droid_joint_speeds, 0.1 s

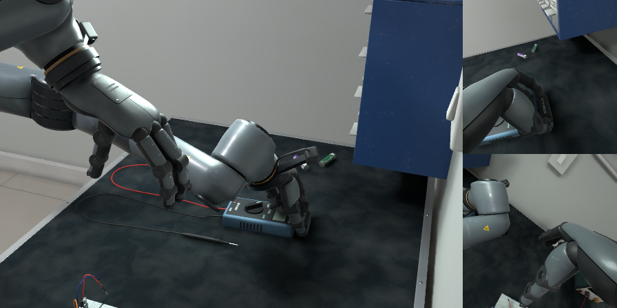R joints 103 29 -67 64 -110 84 -123, 622 95 220, 0 0 -100, 100 0 0, 96, tips 17 -13 122, 29 106 124, 6 107 125, -18 107 121. L joints 72 37 -67 45 42 -88 135, 770 375 21, 38 5 -93, 23 -97 4, 25, tips 19 -18 123, 26 -74 124, 6 -45 64, -13 -42 57. Torso joints 463. Camera 934 -428 559, -30 84 -45, 94 35 1

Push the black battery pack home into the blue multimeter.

[0.00, 0.00, 0.00, 0.00, 0.00, 0.00, 0.00, 0.00, 0.000, 0.000, 0.000, 0.000, 0.000, 0.000, 0.000, 0.000, 0.000, 0.000, 0.000, 0.000, -0.03, 0.02, 0.01, 0.05, -0.02, 0.00, 0.03, 0.90, 0.000, 0.000, 0.000, 0.000, 0.000, 0.000, 0.000, 0.000, 0.000, 0.000, 0.000, 0.000, -0.001]
